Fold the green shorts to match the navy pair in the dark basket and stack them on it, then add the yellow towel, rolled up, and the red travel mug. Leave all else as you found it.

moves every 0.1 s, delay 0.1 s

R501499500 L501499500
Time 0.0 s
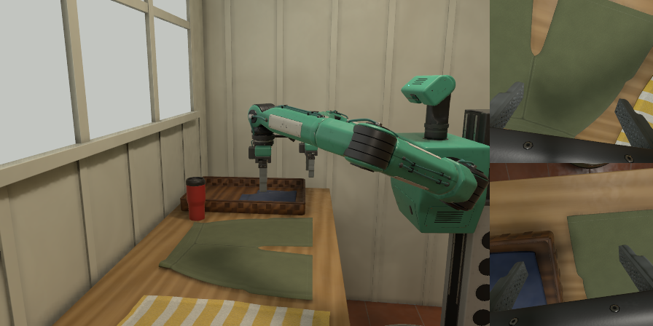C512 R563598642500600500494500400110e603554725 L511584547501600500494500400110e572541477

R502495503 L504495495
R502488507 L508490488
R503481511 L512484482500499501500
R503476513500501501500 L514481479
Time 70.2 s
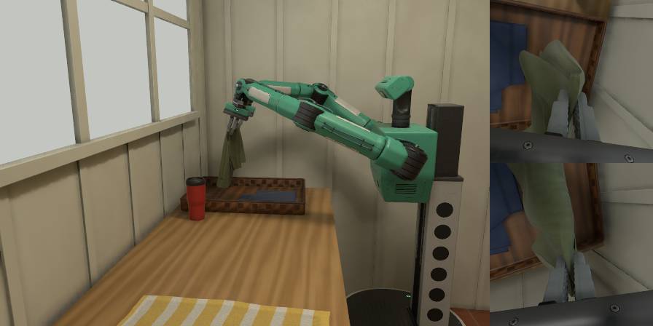C512 R487563738466594505407465515008e594522764 L479563693466594505407466516008e560536623

hold
hold
hold
hold
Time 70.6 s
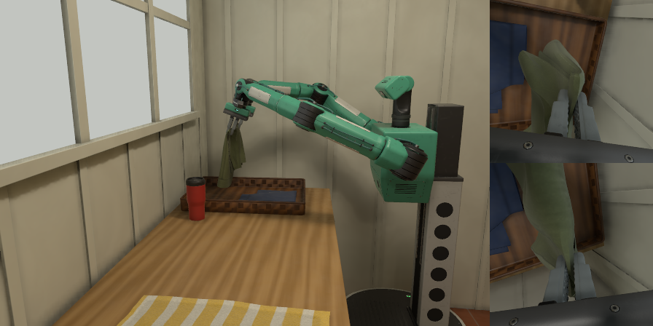C512 R487563738466594505407465515008e594522764 L479563693466594505407466516008e560536623

hold
hold
hold
hold
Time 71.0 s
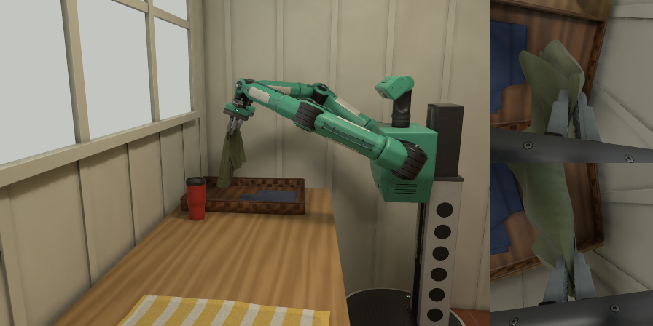C512 R487563738466594505407465515008e594522764 L479563693466594505407466516008e560536623

hold
R501505498 L500505498
R500513496500500500500 L499512496
R500517496 L499516495
R500516496 L500516496
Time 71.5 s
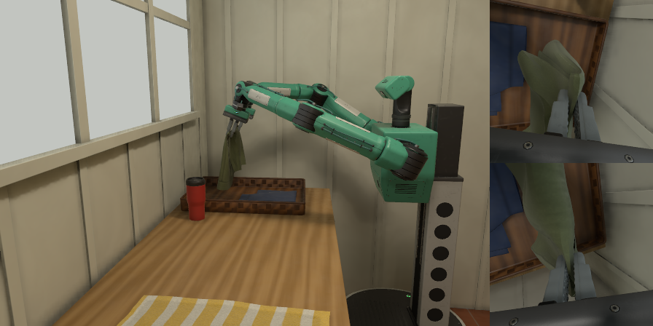C512 R486568737466594505407466515008e593524765 L479568692466594505407466516008e558538621

R500515496 L501516497
R501515497 L501516496
R501515497 L501516496
R501515497 L501516497
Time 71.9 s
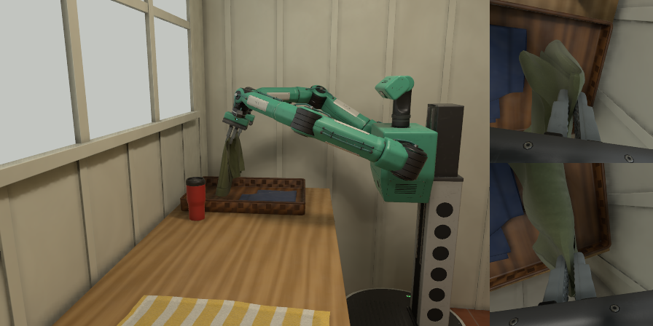C512 R486575736466594505407466515008e593526766 L478575691466594505407466516008e556542617

R501515497 L501515497
R501515497 L502514496e497506497
R503514497 L504514497e498505495
R506513497 L506514497501499500500
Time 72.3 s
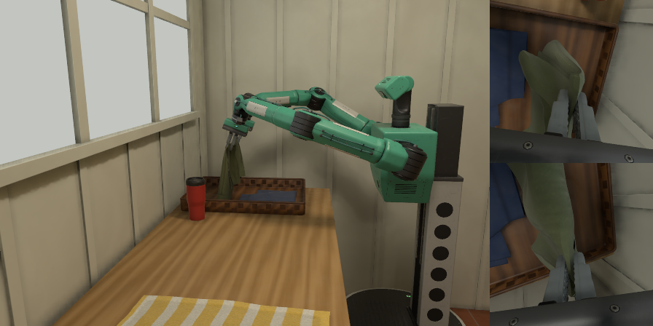C512 R486581735466594505407466515008e592527767 L478581690466594505407466516008e555544615

R510512497 L510513497
R514513497 L515513497
R518512497e506497507 L519513497
R521512498 L521512497
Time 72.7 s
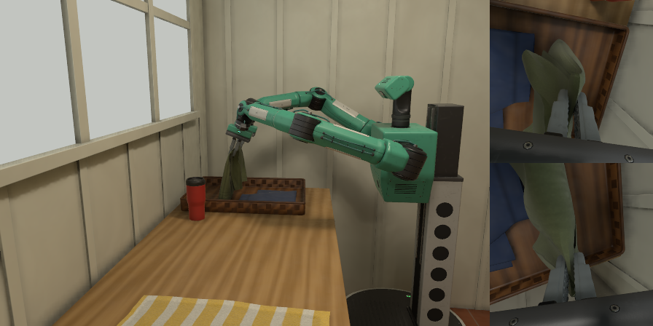C512 R491588734466594505407466515008e594527770 L483588689466594506407465515008e554545608

R521512497 L521512497
R519512498e503505512 L519512497
R518512498e501510514 L518513497500500499500
R518512497e501508512 L518512497
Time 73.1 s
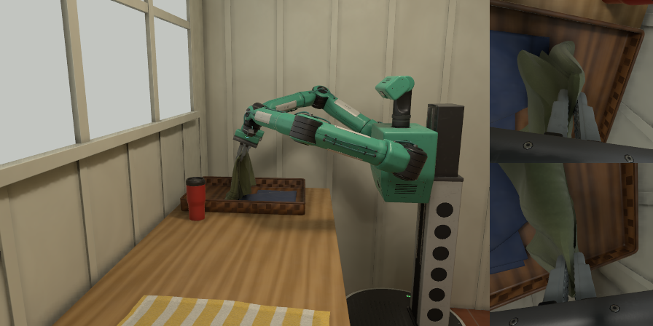C512 R498593733466594505407465515008e597526774 L490593688466594506407465515008e554546603

R518511497 L519512497
R519511497 L519512496e500501491
R519511497 L519512496
R519511497 L518511497
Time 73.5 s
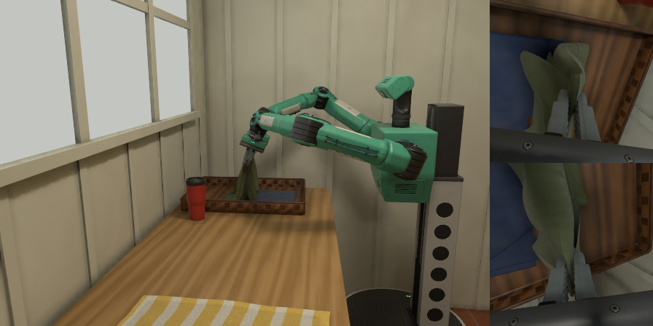C512 R506599732466594505407465515008e601527780 L499599687466594505407466515008e554547597

R518512497 L518512497
R518512497 L519512497
R518512497e501507508 L518511497
R518512498e500512511 L518511497
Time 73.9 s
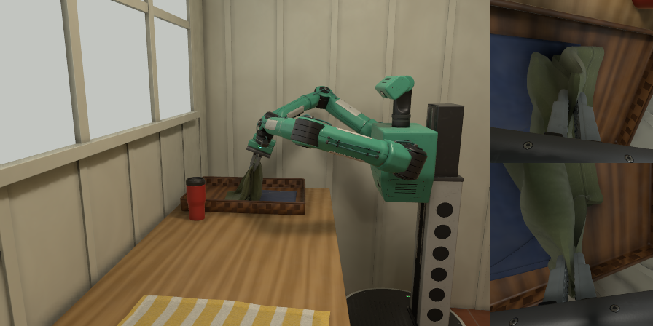C512 R513605731466594505407465515008e603527784 L506605686466594506407466515008e554548593

R518512498e500511510 L518512497
R517512497 L518513497
R517511497 L517512496
R517511497 L517512496
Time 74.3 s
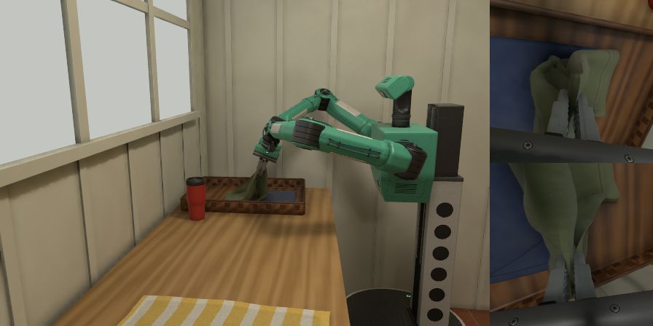C512 R520610730466594505407466515008e604530787 L513610684466594505407466515008e554549591

R517510497 L517511497e500502497
R516511498 L516511498e500502498
R516511498 L516510497e500503498
R516511498e499509505 L516511497e499505497
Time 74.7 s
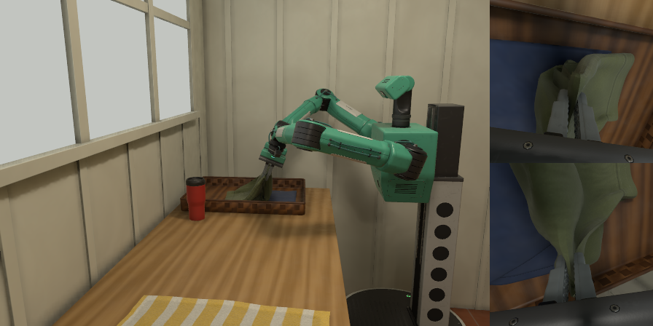C512 R527615729466594505407466515008e606530789 L520616683466594505407465515008e554550589

R515510497e498514509 L515510497e499504498
R515510498e498513507 L515510497500500499500
R514510498 L515510497
R514510498 L514510497
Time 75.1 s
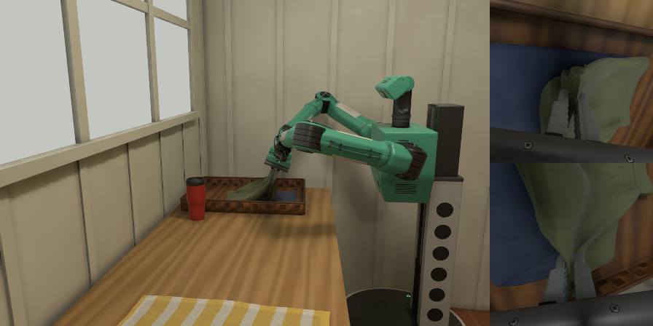C512 R533620728466594505407466515008e606534792 L526620682467594505407466515008e554551588

R514509498 L514509498
R514509498 L514509498
R513509498 L513509498
R512508498 L512508497
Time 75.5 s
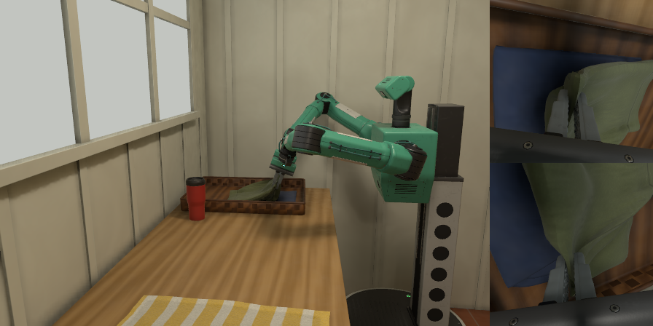C512 R538624727466594505407466515008e606535793 L530624682466594505407466515008e553553587

R508505498 L508505498
hold
R501499500
hold
hold
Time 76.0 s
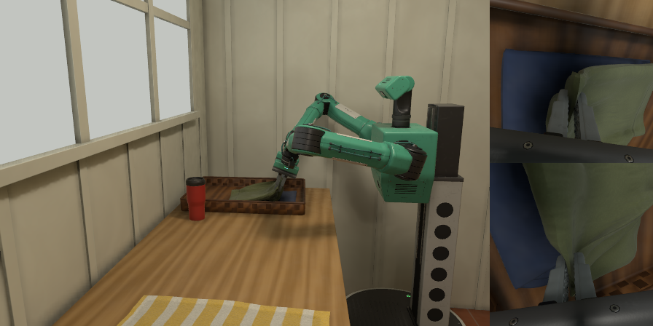C512 R540626726466594505407466515008e606536794 L533626681467594505407466515008e553554587

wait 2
R505502499501500499500 L505501498
R509505498 L509504497
R512507498 L512507497
R512508498e498509504 L512508497
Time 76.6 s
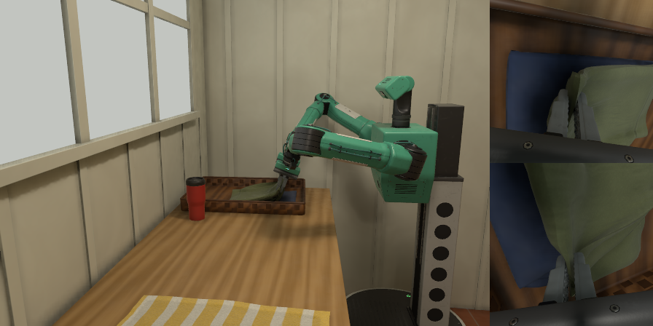C512 R543628726467594506407466515008e606536794 L535628681466594505407466515008e553555587

R513509498e497516508 L513509497
R513510498e497515506 L513510497
R512510498 L512511497
R512511498 L512511497e499503502
